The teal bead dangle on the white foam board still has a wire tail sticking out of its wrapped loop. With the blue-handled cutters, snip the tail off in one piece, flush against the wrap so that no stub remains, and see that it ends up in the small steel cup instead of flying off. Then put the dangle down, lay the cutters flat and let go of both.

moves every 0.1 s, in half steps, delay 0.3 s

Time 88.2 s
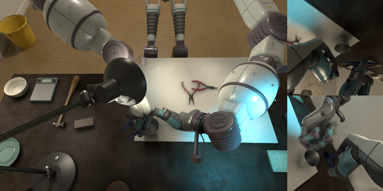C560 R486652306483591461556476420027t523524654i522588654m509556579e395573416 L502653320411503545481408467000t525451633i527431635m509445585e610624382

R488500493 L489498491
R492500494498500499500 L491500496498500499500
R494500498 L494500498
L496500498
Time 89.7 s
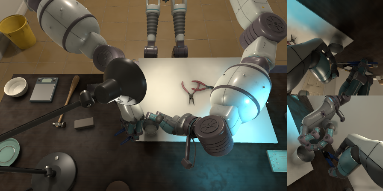C560 R481652302485590460555474420027t523524654i522588654m509556579e392575417 L496652316411505545479408468000t525451633i527431635m509445586e601622380

L501500498m500500502
L501500498
hold
hold
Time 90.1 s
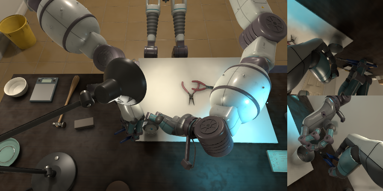C560 R481652302485590460555474420026t523525654i522588654m509556579e392575417 L496652316411505545479408468000t525451633i527431635m509445588e600622380

hold
hold
hold
hold
hold
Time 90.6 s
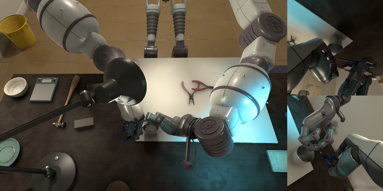C560 R481652302485590460555474420026t523525654i522588654m509556579e392575417 L496652316411505545479408468000t524451633i527431635m509445589e600622380

R497500501 L509494499
R493500501 L518488499
R488500503 L529480499
R487502505 L532476501
R485502504t500509498i501490498m500500499 L530478500496500500500
R485502504 L526486500487500499500
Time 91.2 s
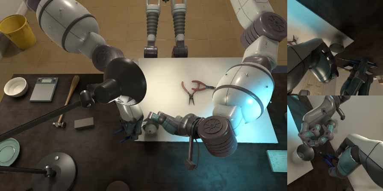C560 R480652302484590460555474420026t523525654i522588654m509556579e392575418 L498651316411505545479408468000t524451633i527431635m509445589e602622380

R483502508 L520494500477500497500
R482502512 L512498503469500496500
R480504517 L508500506466500494500e548482510
R479504524 L509504504466500494500e549482512
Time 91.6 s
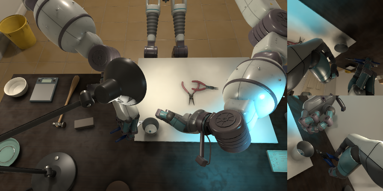C560 R477653303485590460555474420026t523525653i522587654m509556579e389576420 L505647316411508544478406472000t524451633i527431635m509445589e609620381

R478506532e472518529 L507506503465500496500e546486513
R476506535e466530533 L507506505465500496500
R475508537e468528534 L508504506466498494500
R475508539e468516539 L508504506466498494500
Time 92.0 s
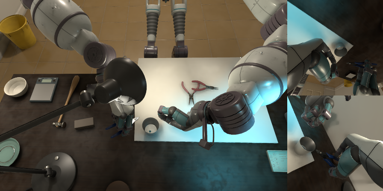C560 R473653307485590460555474420026t523525653i522587654m509556579e385577424 L507648316411522541474403496000t524451633i527431635m509445589e619617384

R476506540e473508536 L508504506465500496500
R476506540 L507506503465500496500
R475506537 L507506503465500496500
R475510537 L508508508465500496500
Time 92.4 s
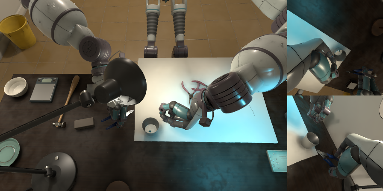C560 R466655316484590460555474420026t523525653i522587654m509556579e378583432 L509650317413537532470408524000t524451633i527431635m509445589e628614387

R478508536 L508506506465498496500
R480510533 L508506506465498496500
R483512530 L506506507465498496500e533492519
R485514524 L508506508466500494500e530492517
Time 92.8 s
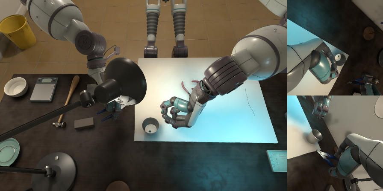C560 R461657325484590460555474420026t523525653i522587654m509556579e372585440 L510651317414547521467419548000t524451633i527431635m509445589e637613391

R489514521 L507506505466500494500e526498515
R489514519 L507508505465500496500e527506518
R489514519 L508508508467500497500e525510517
R491514520 L508508506467498497500e523512517
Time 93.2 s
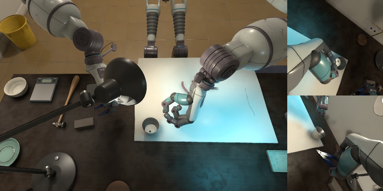C560 R457659331484590460555474420026t523525653i522587654m509556579e369588447 L512653318417555507464436568000t524451633i527431635m509445589e644612395

R491514520 L507510505465498496500e520520515
R489514519 L506508507465500496500e517526516
R489516519 L508510508465500496500e517528516
R490514518 L507508505464500498500
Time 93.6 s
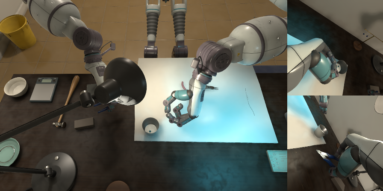C560 R455662335484590460555474420026t523525653i522587654m509556579e366590451 L514655319419558492462457582000t524451633i527431635m509445589e649614398

R489514519 L506510507464500498500
R492514518 L507508505467498497500
R494512515 L505508504473498497500
R495508511 L504506502481500498500e504524511
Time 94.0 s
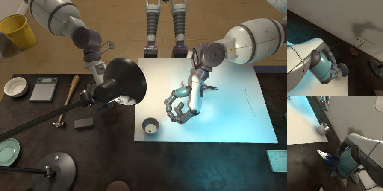C560 R453666339484590460555474420026t523525653i522587654m509556579e364592455 L515657319421556477461482590000t524451633i527432635m509445589e652619402

L502506501489500500500
L500502500
hold
hold
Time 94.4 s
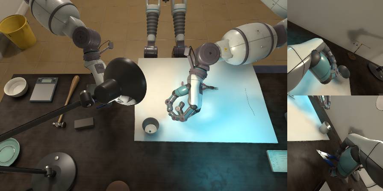C560 R452668342484590460555474420026t523525653i522587654m509556579e363594458 L517658320422554467461500592000t524451633i527431635m509445589e654627405

hold
Lt500505505i499494507m500501505
Lt500522517i496475518m499497526
Lt499544521i498455520m497473553
Lt498549515i501447510m497434558
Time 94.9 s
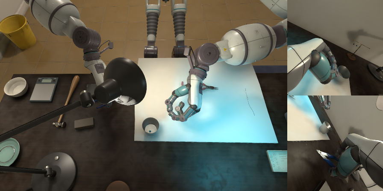C560 R452668342484590460555474420026t523525653i522587654m509556579e363594459 L517658320422553466460500592000t524451633i527431635m509445589e654628405

Lt497538504i505464501m498436539
Lt499523498i505483497m500455513
Lt499512498m500481500
Li502498499m500488499
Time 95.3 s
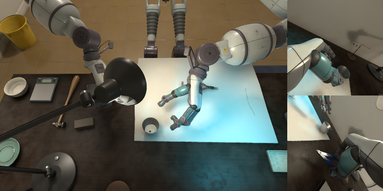C560 R452668342484590460555474420026t523525653i522587654m509556579e363594459 L517658320422553466460500592084t523497655i525380656m505406650e654628405

hold
hold
hold
L491508496t500498501i500497499m500502500
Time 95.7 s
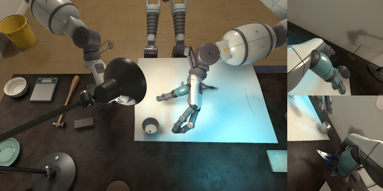C560 R452668342484590460555474420026t523525653i522587654m509556579e363594459 L517658320422553466460500592119t521514652i530375655m506372654e654628405

L482518490t500495501i500498499
L473528486t500494501i500501499m500506500e474514485
R498500499 L468532482t500497501i500497499m500501501e467518481
L464534482t500498501i500496499m500501501e463520480
